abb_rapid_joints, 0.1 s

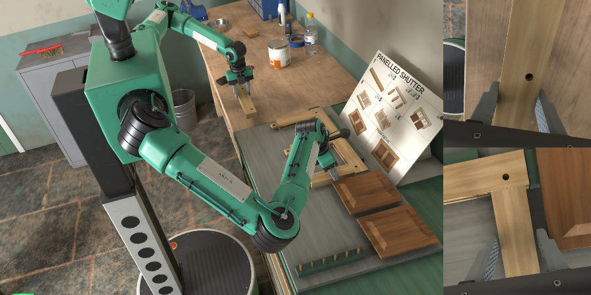R joints 50 41 -68 105 43 -81 59, 600 -191 932, 34 0 -94, 0 -100 0, 50. L joints 75 75 -101 121 -107 71 -41, 432 381 952, 0 0 -100, 100 0 0, 45. Torso joints 765. Base. Camera 216 -1058 1870, 4 77 -64, 96 -19 -18
T_ROB_R: MoveAbsJ [50.0,40.8,-68.1,105.4,43.1,-81.3,59.5], vmax, fine, tool0;
T_ROB_R: g_MoveTo 50.5;
T_ROB_L: MoveAbsJ [75.0,75.0,-100.7,121.2,-107.4,70.9,-40.7], vmax, fine, tool0;
T_ROB_L: g_MoveTo 44.7;
Set_torso [765.2];
Set_base [0.0,0.0,0.0];

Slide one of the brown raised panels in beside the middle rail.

T_ROB_R: MoveAbsJ [52.8,42.0,-66.3,107.1,47.8,-84.8,58.5], vmax, fine, tool0;
T_ROB_R: g_MoveTo 88.4;
T_ROB_L: MoveAbsJ [75.2,75.0,-100.6,121.3,-107.3,71.2,-40.6], vmax, fine, tool0;
T_ROB_L: g_MoveTo 34.5;
Set_torso [764.1];
Set_base [-0.2,0.0,0.0];
